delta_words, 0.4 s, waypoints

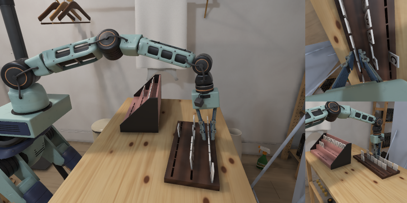R 209 419 654, 13 99 -7, -96 15 22, 19. Base. Camera 482, -1 38 92, 100 3 0

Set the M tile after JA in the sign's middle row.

R near 1 cw 1 close 19 B500500500
